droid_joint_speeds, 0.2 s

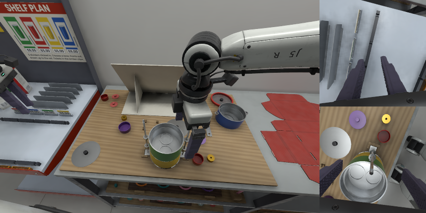R joints 112 14 -105 102 -71 77 -25, 393 -6 174, 1 0 -100, -95 -31 -1, 128. L joints 115 79 -119 63 -84 88 -77, 404 649 141, 0 0 -100, -86 -51 0, 36. Torso joints 359. Base. Head 13 45. Camera 149 18 531, 69 15 -71, 22 -98 0

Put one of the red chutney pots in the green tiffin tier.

[-0.14, 0.63, -0.21, 0.49, -0.32, -0.15, -0.81, 0.00, 0.01, 0.01, 0.00, 0.00, -0.01, 0.01, 0.00, 0.72, -0.003, 0.000, 0.000, 0.00, 0.00, 0.00]
